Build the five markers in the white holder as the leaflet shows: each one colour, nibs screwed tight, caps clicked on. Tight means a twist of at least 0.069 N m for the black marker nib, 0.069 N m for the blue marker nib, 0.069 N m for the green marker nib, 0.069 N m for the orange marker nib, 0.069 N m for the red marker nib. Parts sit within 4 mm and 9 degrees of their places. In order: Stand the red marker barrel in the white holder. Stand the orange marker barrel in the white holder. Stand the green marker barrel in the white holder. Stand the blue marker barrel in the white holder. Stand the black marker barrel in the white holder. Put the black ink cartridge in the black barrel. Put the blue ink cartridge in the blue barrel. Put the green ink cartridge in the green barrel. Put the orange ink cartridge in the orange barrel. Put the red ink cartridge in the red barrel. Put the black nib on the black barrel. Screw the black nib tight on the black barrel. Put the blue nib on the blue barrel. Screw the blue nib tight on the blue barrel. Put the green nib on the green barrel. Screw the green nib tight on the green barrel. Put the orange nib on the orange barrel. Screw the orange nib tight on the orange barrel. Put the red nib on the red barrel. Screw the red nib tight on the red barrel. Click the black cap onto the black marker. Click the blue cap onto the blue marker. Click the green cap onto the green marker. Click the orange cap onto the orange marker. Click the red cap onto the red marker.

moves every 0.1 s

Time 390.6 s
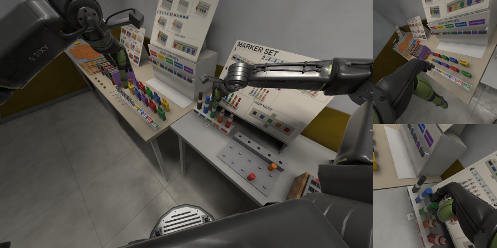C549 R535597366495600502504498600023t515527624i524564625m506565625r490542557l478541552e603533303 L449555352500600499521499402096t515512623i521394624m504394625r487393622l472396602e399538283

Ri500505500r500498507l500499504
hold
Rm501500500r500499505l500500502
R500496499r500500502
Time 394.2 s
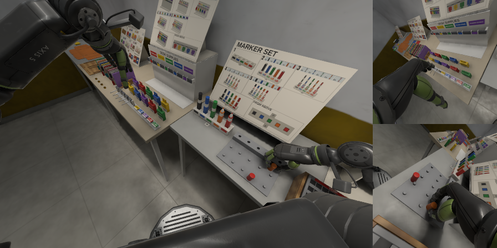C549 R588622298500600500421500561016t515530624i524561626m507561626r490540566l478539559e620579212 L448555352500600499521499402096t515512623i521394624m504394625r487393622l472396602e399538284

Rt500504500i500494500m500494500
Rt500501500i500499500m500499500
Rt501508498i499497498m499497498r500500499l501500499
R499497500t502515495i499495497m499495496r500500497l501500497
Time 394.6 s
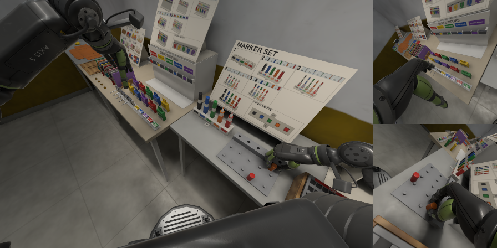C549 R588622298500600500421500561014t515530624i524559625m506559625r490540566l479539559e620579212 L448555352500600499521499402096t515512623i521394624m504394625r487393622l472396602e399538284

R498487501500501500500t502518494i498492497m499493496
R494475505500503500500t502516495r500500497l501500497
R486469516500508500500i498490497m500492497r500500497l501501497e510494519
R478467528500514500500t501515495e515492533
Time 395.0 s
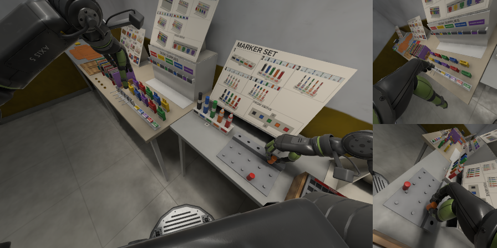C549 R584611304499600500427500568012t515532624i524559626m506559625r490540561l479539555e623577217 L448555352500600499521499402096t515512623i521394624m504394625r487393622l472396602e399538284

R473469535500518500500r500500497l500500498e518485544
R471473538500520500500r500500497l500500498e517479552
R470476539500521500500e514474558
R470478539500521500500e509469562
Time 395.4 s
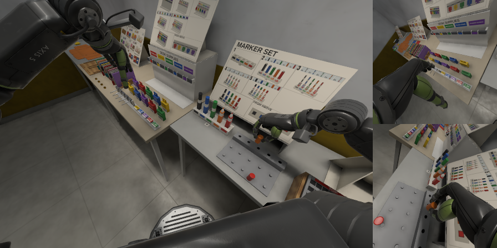C549 R573601318500600499447501585012t515532624i524559625m506559625r490540559l479540553e630568239 L448555352500600499521499402096t515512623i521394624m504394625r487393622l472396602e399538283

R469478539501521500500t501516495r500501498l500501499
R469478539501521500500
R469478540501521500500
R470478539501521500500r499501499l500501499
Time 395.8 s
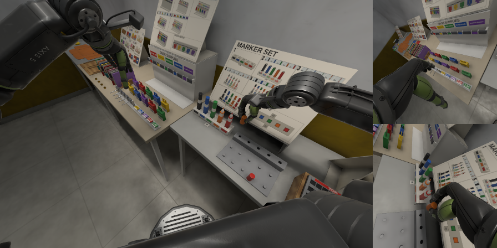C549 R558591338500600499479501598012t515532624i524559625m506559625r490541557l479541552e628550268 L448556352500600499521499402096t515512623i521394624m504394625r487393622l472396602e399538283

R469480539501521501500
R469484539500521501500
R473491534500518500500r500502499e465471544
R479499525501514500500e469480532
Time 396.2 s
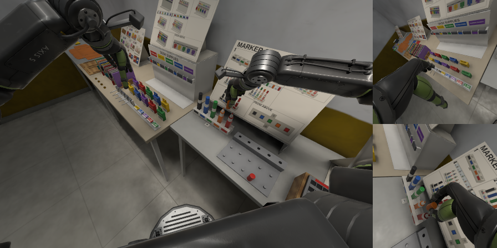C549 R546586354500600499508501600012t515532624i524559625m506559625r490542556l478541551e614535291 L448556352500600499521499402096t515512623i521394624m504394625r487393622l472396602e399538283

R488504514501508500500
R496506504501503500500
R500503500
hold
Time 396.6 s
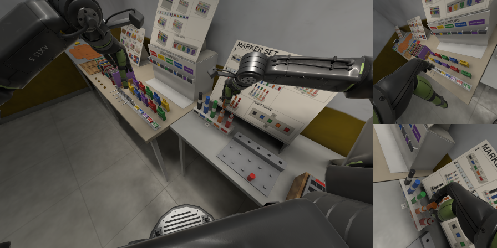C549 R544589357499600500513500599012t515532624i524559625m506559625r490543556l478541551e609533296 L449555352500600499521499402096t515512623i521394624m504394625r487393622l472396602e399538283

hold
hold
hold
hold
hold
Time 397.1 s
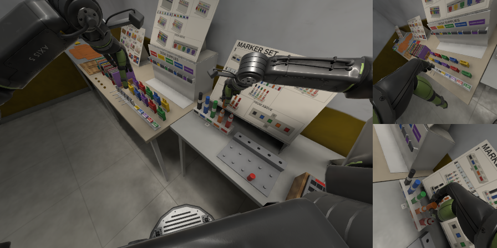C549 R544589357499600500513500599012t515532624i524559625m506559625r490543556l478541551e609533296 L448555352500600499521499402096t515512623i521394624m504394625r487393622l472396602e399538283

R500502499501500501500
R500506499502500502500
R500510499502500501500
R499513499
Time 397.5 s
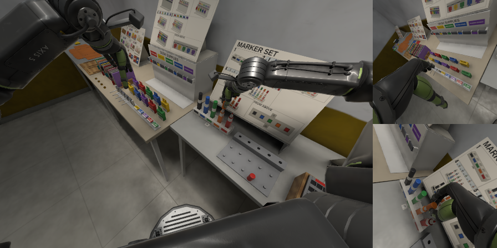C549 R544592357498600502513499599012t515532624i524559625m506559625r490543556l478541551e610535296 L449555352500600499521499402096t515512623i521394624m504394625r487393622l472396602e399538283

R499513499
R499510499
R499507499
R499506499
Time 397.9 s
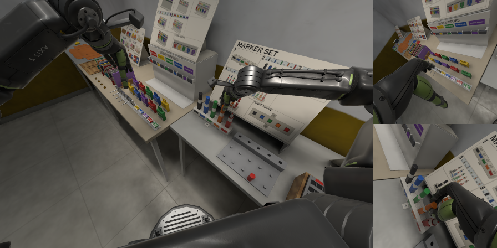C549 R544597357498600502513499599012t515532624i524559625m506559625r490543556l478541551e610537297 L449556352500600499521499402096t515512623i521394624m504394625r487393622l472396602e399538283

R500506499
R500508498
hold
hold
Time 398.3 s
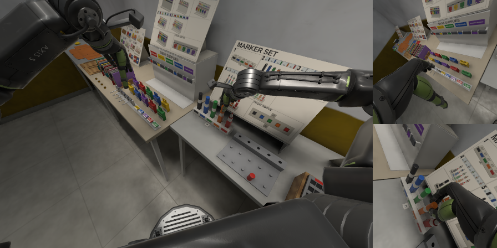C549 R544598358497600503513498599012t515532624i524558625m506558625r490543556l478541551e610537297 L448555352500600499521499402096t515512623i521394624m504394625r487393622l472396602e399538283

hold
R500502498
R500499498500500500500t501512497i499493498m500495499
Rt500504499i500498499m500498499
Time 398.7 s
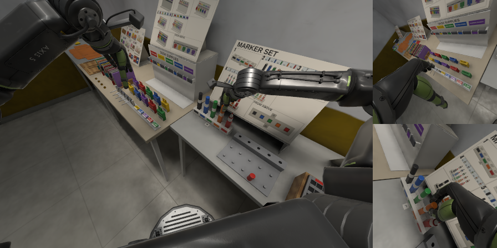C549 R544597358497600503513498599012t515531624i524559626m506559625r490543556l478541551e610537297 L448556352500600499521499402096t515512623i521394624m504394625r487393622l472396602e399538283

R500500499t500499500i500501500m500501500
Rt500497500i500503500m500503500
Rt500495500i500505500m500505500
Rt500492500i500511500m500510500r500498504l500500503
Rt501495500i500508500m500508500r500499504l500499503
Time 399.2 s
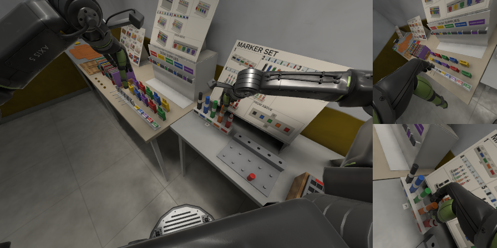C549 R544598358497600503513498599024t514526624i524565625m506565625r490542557l478541551e610537297 L449555352500600499521499402096t515512623i521394624m504394625r487393622l472396602e399538283

Rt501499500r500498507l501498506
R499496498m500501500l500499504
R500485496500498500500t500501500r500500504l500500503
R501474492500494500500r500500502l500500502e506491490
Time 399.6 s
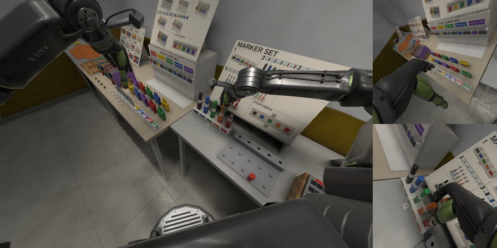C549 R544597357497600502512498599030t515524624i524569625m506569625r490540563l478540557e611537296 L449555352500600499521499402096t515512623i521394624m504394625r487393622l472396602e399538283

R505474479500483500500r500500502
R509483466500472499500
R511496460500467499500r500500501l501500501
R511506459500465499500r500500501
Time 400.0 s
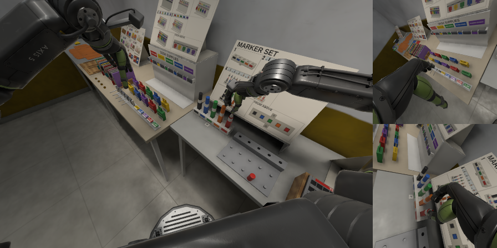C549 R547588345497600502475498597030t515524624i524570625m506569625r490540565l478540559e622541282 L449555352500600499521499402096t515512623i521394624m504394625r487393622l472396602e399538283

R510512459500465500500
R509515459500465500500
R510517459500465499500
R510517459499465499500
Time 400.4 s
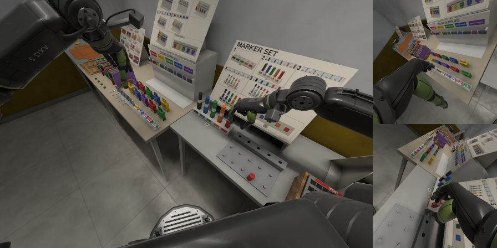C549 R552595327498600502429497571030t515524624i524570625m506569625r490540566l479540559e630554263 L448555352500600499521499402096t515512623i521394624m504394625r487393622l472396602e399538283

R510517459499465499500
R511517459500465499500e502520473
R511518459499465499500
R510518459499465499500
